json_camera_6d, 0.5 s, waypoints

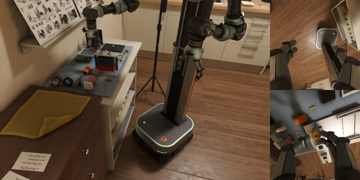R -277 -281 1305, -2 77 63, 46 -55 69, 25, tips 0 -21 145, 12 22 147, -12 21 146. L 267 -89 964, -2 77 63, -66 -49 57, 100, tips 0 60 146, 12 -58 147, -12 -58 147. Base. Camera 789, 2 -77 -63
{"right": {"position": [-0.277, -0.281, 1.305], "rotation": [-0.886, -0.310, 0.345, 0.463, -0.553, 0.692], "gripper": 0.025, "thumb": [0.000, -0.021, 0.145], "index": [0.012, 0.022, 0.147], "middle": [-0.012, 0.021, 0.146]}, "left": {"position": [0.267, -0.089, 0.964], "rotation": [-0.753, 0.404, -0.519, -0.658, -0.488, 0.573], "gripper": 0.100, "thumb": [0.000, 0.060, 0.146], "index": [0.012, -0.058, 0.147], "middle": [-0.012, -0.058, 0.147]}, "base": [0.000, 0.000, 0.000]}

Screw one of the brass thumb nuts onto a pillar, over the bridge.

{"right": {"position": [-0.274, -0.285, 1.302], "rotation": [-0.844, 0.324, -0.428, -0.536, -0.542, 0.647], "gripper": 0.027, "thumb": [0.000, -0.022, 0.145], "index": [0.012, 0.021, 0.147], "middle": [-0.012, 0.021, 0.146]}, "left": {"position": [0.267, -0.089, 0.964], "rotation": [-0.753, 0.404, -0.520, -0.658, -0.488, 0.573], "gripper": 0.100, "thumb": [0.000, 0.059, 0.145], "index": [0.012, -0.058, 0.147], "middle": [-0.012, -0.058, 0.147]}, "base": [0.000, 0.000, 0.000]}
